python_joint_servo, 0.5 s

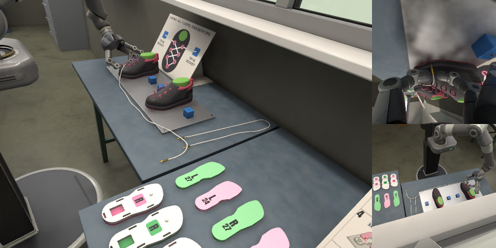R joints -11 51 27 100 -88 83 49, 576 126 54, 16 -61 -77, 99 10 12, 13, tips 0 -19 158, 30 125 157, 0 17 160, -30 125 157. Torso joints 754. Base. Camera 50 -923 532, 56 59 -58, 76 -64 9
arm.servo_j([-0.200, 0.886, 0.471, 1.744, -1.535, 1.452, 0.854])
arm.gripper.move(0.013)
arm.move_thumb(0.000, -0.019, 0.158)
arm.move_index(0.030, 0.125, 0.157)
arm.move_middle(0.000, 0.017, 0.160)
arm.move_ring(-0.030, 0.125, 0.157)
torso.move(0.754)
base.move(0.000, 0.000, 0.000)

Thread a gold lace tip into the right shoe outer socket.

arm.servo_j([-0.188, 0.883, 0.470, 1.753, -1.536, 1.435, 0.855])
arm.gripper.move(0.003)
arm.move_thumb(0.000, -0.014, 0.158)
arm.move_middle(0.000, 0.012, 0.160)
arm.move_ring(-0.030, 0.124, 0.157)
